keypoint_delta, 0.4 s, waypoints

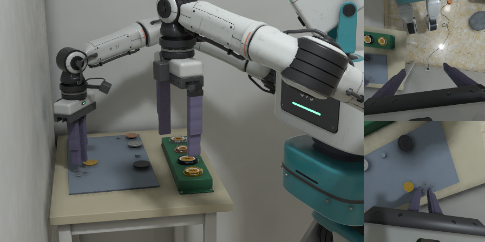R -270 572 1463, 1 100 0, -36 1 -93, 19. L -10 401 1130, 0 100 0, 42 0 -91, 128. Base. Camera 1414, 0 31 95, 100 1 0

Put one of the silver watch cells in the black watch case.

R493501500495500501497500500 L500500500 B500500500
